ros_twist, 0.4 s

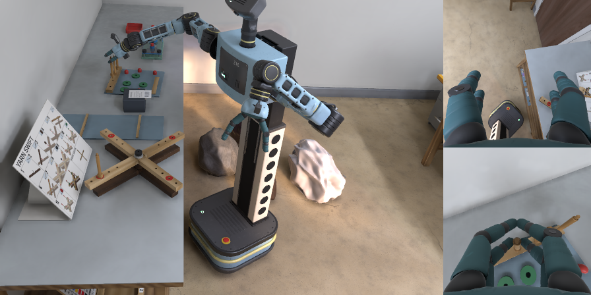R 370 -769 164, 43 -64 -64, -83 -56 0, 0, tips 19 -7 130, 19 7 130, -19 12 131, -19 -12 131. L 402 469 436, 42 24 -88, 73 -67 16, 112, tips 19 66 131, 19 -66 131, -19 -66 131, -19 66 131. Base. Camera 1076 1238 1196, -48 -63 -61, -83 56 7

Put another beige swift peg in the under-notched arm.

right_twist: {linear: {x: 0.072, y: 0.177, z: 0.072}, angular: {x: 0.01, y: 0.00, z: 0.02}}
right_gripper: {position: 0.000}
right_thumb: {thumb_x: 0.000, thumb_y: 0.000, thumb_z: 0.000}
right_index: {index_x: 0.000, index_y: 0.000, index_z: 0.000}
right_middle: {middle_x: 0.000, middle_y: 0.000, middle_z: 0.000}
right_ring: {ring_x: 0.000, ring_y: 0.000, ring_z: 0.000}
left_twist: {linear: {x: -0.001, y: 0.001, z: 0.000}, angular: {x: 0.00, y: 0.00, z: 0.00}}
left_gripper: {position: 0.112}
left_thumb: {thumb_x: 0.000, thumb_y: 0.000, thumb_z: 0.000}
left_index: {index_x: 0.000, index_y: 0.000, index_z: 0.000}
left_middle: {middle_x: 0.000, middle_y: 0.000, middle_z: 0.000}
left_ring: {ring_x: 0.000, ring_y: 0.000, ring_z: 0.000}
cmd_vel: {linear: {x: 0.000, y: 0.000}, angular: {z: 0.000}}
